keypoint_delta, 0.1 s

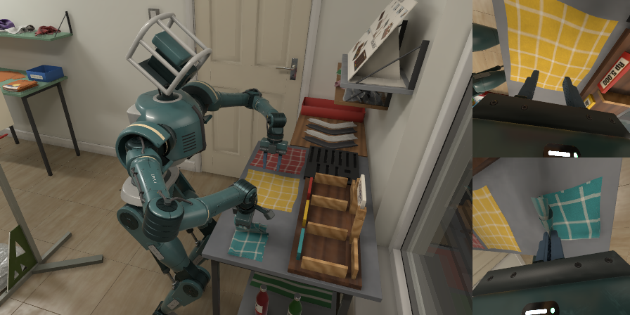R 58 789 840, 11 94 33, -28 35 -89, 3. L 166 754 1157, -5 99 -15, 96 1 -29, 48. Base. Camera 1629, 1 52 85, 100 -2 0

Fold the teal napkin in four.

R494515476506489522504497516 L500500500 B500500500
